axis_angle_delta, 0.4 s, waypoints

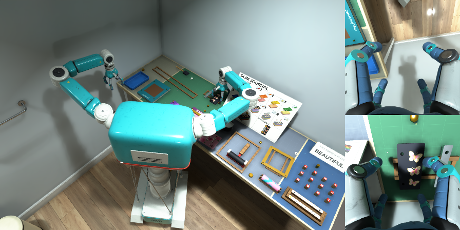R 518 -397 64, 0 0 -100, 99 11 0, 92, tips 0 -53 123, 53 0 123, 0 53 123, -53 0 123. L 404 343 208, -1 0 -100, -100 1 1, 93, tips 0 53 123, 53 0 124, 0 -53 123, -54 0 123. Base. Camera -628 -184 1194, 63 8 -77, 12 -99 -1

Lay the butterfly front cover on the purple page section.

right position: 0.9 1.1 -2.3; rotation: 0.00 0.03 1.00 1.5; gripper: 9.3; thumb: 0.0 0.0 0.0; index: 0.1 0.0 0.0; middle: 0.0 0.1 0.0; ring: 0.0 0.0 0.0
left position: 0.0 0.0 0.0; rotation: -0.27 -0.11 -0.96 0.2; gripper: 9.3; thumb: 0.0 0.0 0.0; index: 0.0 0.0 0.0; middle: 0.0 0.0 0.0
base: 0.0 0.0 0.0
